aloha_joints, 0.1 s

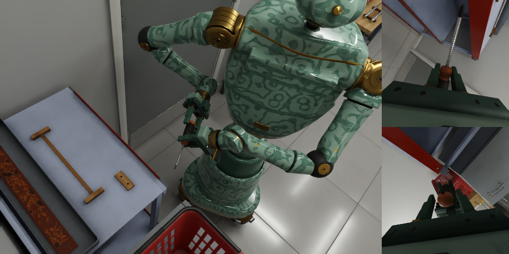R joints -8 61 -83 128 -62 -106 95, 219 -246 930, 100 2 -7, -6 61 -79, 52. L joints 45 -2 -81 93 59 -55 102, 289 -249 921, -2 -80 -60, 7 -60 79, 26. Torso joints 379. Base. Camera 870 -167 1838, -58 -7 -81, -31 94 14
[0.783, -0.032, -1.415, 1.623, 1.036, -0.953, 1.784, 0.24, -0.145, 1.070, -1.450, 2.229, -1.077, -1.845, 1.655, 0.47, 0.379, 0.000, 0.000, 0.000]

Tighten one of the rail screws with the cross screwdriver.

[0.782, -0.031, -1.416, 1.622, 1.036, -0.950, 1.782, 0.00, -0.074, 1.068, -1.425, 2.232, -1.026, -1.775, 1.616, 0.47, 0.380, 0.000, 0.000, 0.000]
